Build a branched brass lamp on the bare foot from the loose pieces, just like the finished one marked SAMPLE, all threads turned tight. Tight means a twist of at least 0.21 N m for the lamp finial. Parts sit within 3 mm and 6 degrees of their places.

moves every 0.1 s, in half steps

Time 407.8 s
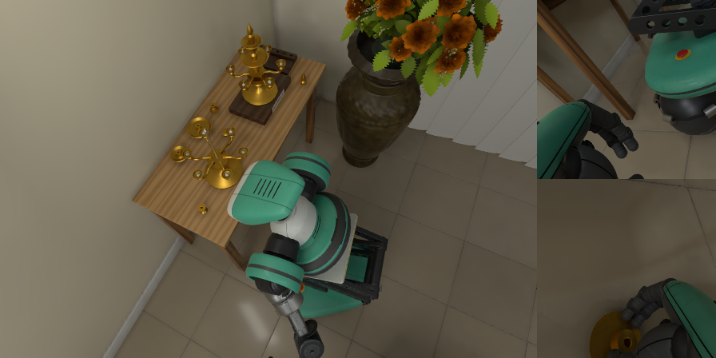C563 R507996434511595469479532592034t516531626i521581625m503580626r490540566l479539559e513860412 L473915225503596527520525405024t514473624i524434625m507434625r490460566l478460560e509834249

Rt499515496i503494502m499494502
Rt499516496i504494502m499494502
Rt499518495i504494501
Rt499519495i502494501m500494502
Ri500493500m501493501
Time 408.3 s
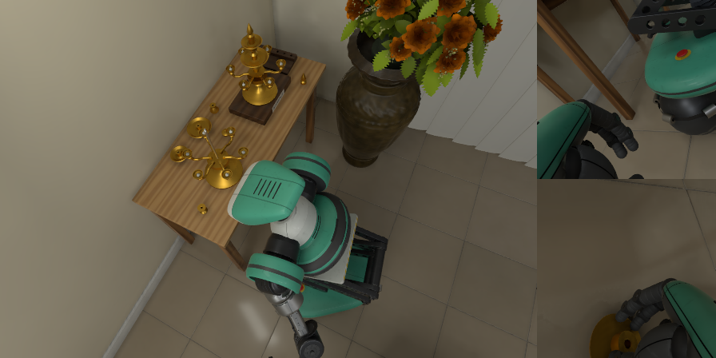C563 R506995434511595470479532592031t514531626i525576628m502578629r490540566l479539559e513860412 L473916225503596527520525405024t514473624i524434625m507434625r490460566l478460560e509834249

R504502493
hold
hold
hold
R504502493e508502496
Re517502486
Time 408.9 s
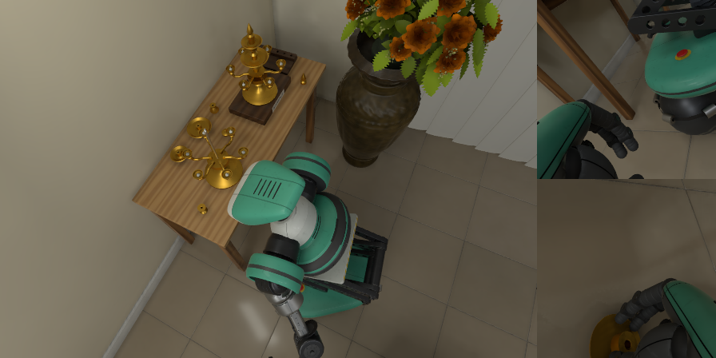C563 R506995434511595470479532593030t514530626i525574628m502578629r490540566l479539559e513860412 L473916225503596527520525405024t514473624i524434625m507434625r490460566l478460560e509834249

R506500494e525502479
Re518502483
R506500495
hold
Rt498506497i500497500
